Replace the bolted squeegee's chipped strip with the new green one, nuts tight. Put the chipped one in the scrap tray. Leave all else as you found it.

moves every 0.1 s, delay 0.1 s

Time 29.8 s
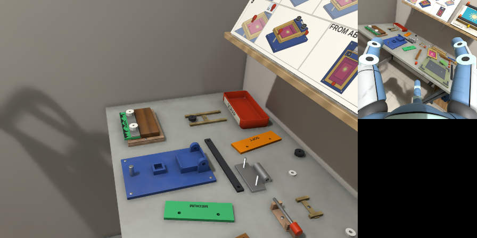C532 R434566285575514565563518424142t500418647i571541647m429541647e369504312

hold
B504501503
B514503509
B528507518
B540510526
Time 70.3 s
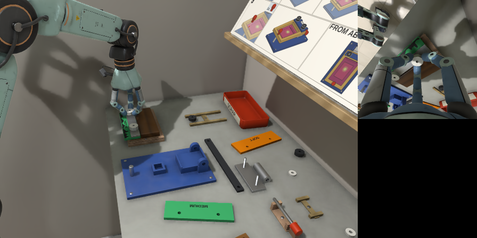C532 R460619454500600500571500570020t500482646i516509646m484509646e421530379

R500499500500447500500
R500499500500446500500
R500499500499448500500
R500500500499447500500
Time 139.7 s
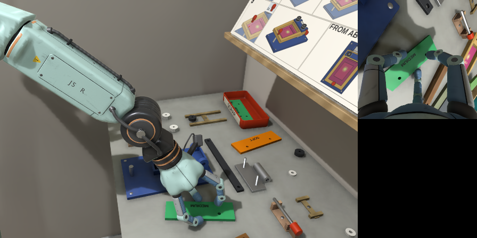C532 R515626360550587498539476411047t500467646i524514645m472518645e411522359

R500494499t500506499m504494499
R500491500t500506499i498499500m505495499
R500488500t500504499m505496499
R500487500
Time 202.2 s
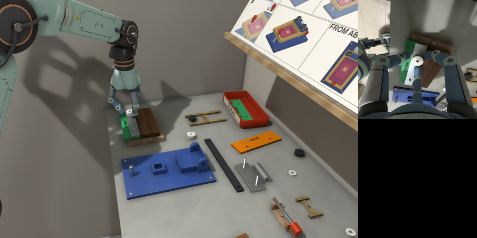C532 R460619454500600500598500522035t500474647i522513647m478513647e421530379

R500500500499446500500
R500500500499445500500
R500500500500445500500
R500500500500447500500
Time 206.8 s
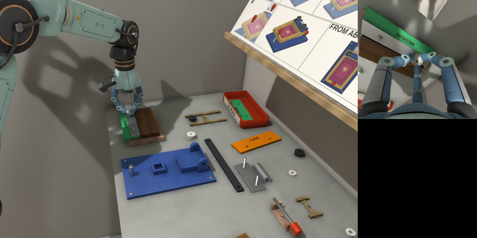C532 R460620454500600500475500597019t500482646i515509646m485509646e421530380

R500499500501535500500t500519490i478485485m520485485
R500500500500532500500t500521489i476484483m523484483
R500500500500519500500t500519490i478485485m520485485
R500499500500507500500t500515493i483488490m515487490
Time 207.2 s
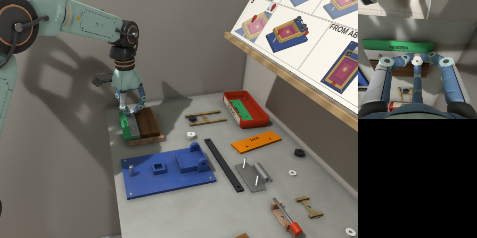C532 R460620454500600500529500596019t500482646i515509646m485509646e421530380

hold
hold
R499500499500514500500
R499500499500529500500
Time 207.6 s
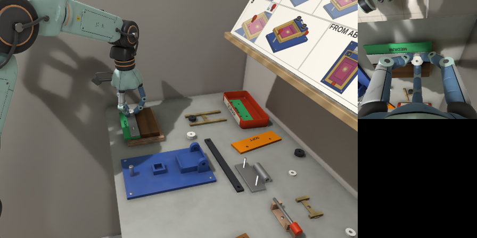C532 R460620454500600500534500594020t500482646i515509646m485509646e421530380

R500499500500534500500
R500499500500534500500
R500499500500534500500
R500499500500534499500
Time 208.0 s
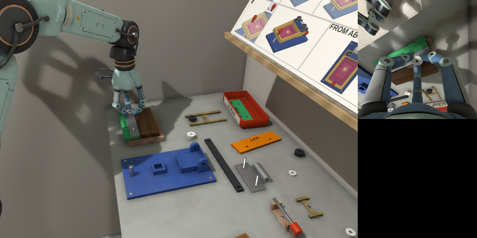C532 R460620454499600500571501570020t500482647i516508646m485509646e421530380

R500500500500534499500
R500500500501534500500
R500499500501535500500
R499499500500535500500i482490489m514485489
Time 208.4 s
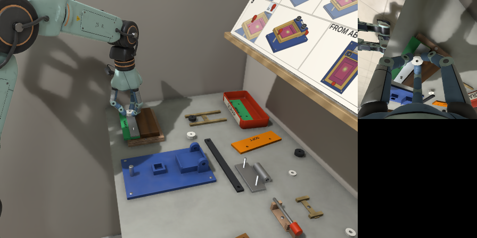C532 R461620454500600500598500519020t500482646i516508646m486510646e421530380

R499499500500534500500t500518491i478489487m516483488
R500499500500534500500t500520490i476488485m518481486
R500499500500534500500t500522488i473487482m520480483
R500499501500535500500
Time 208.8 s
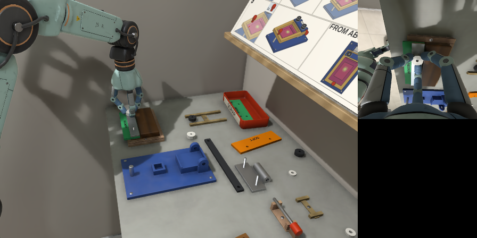C532 R460620453500600500595500468020t500482646i517506646m486510646e421530380

R500499501500535499500i472489483
R500499501500533499500m519480484
R501499501501525500500i470491483m519484486
R501500501501516500500
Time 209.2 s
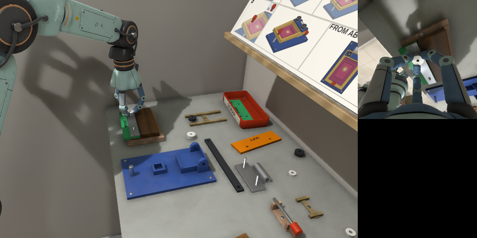C532 R460620453500600500568500427019t500483646i519505647m486506645e421530379

R502500501500513500500
R502500501500512500500t501520489i469492482
R502500501500512500500
R502500500500512499500t501520489i468493481
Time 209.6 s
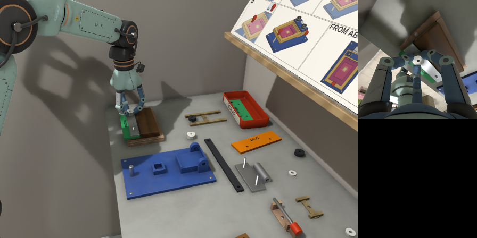C532 R460619454500600500555500417019t500483646i519505647m486507645e421530380

R502500500500512499500
R502500500500512500500t501521489i467495481m518482486
R501499500500512500500t501520489i469496482m520480484
R500499499500512500500
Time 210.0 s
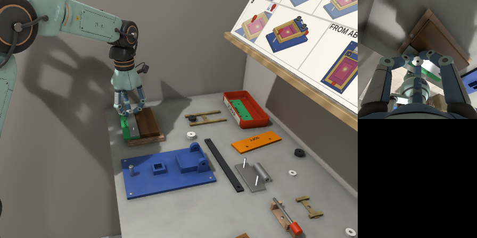C532 R460620454500600500538500407018t500484646i517503646m485510646e421530380

R500500499500512500500t501519489i469498483
R500500499500514500500t501519489i468500483m519477484
R500500499500522500500
R500499499500529500500t501519490i467502483m518475484
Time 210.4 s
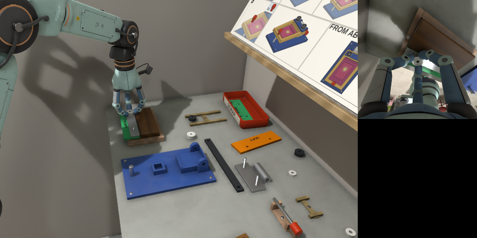C532 R460620454500600500518500402018t500484645i517501645m486512645e421530380

R500500499500524500500t501519490i467503483m518474484
R500500499500516499500t501519490i467504483m517473483
R500500499500513499500t501519490i466506483m516471483
R500500500500496500500t501519490i467506483m516470483
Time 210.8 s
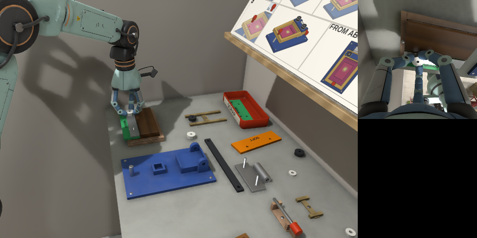C532 R460620454500600500487500401018t500484645i516501645m486513646e421530380

Rt501519490m516469482
Rt502518490
Rt502518490i468505483
Rt502518490
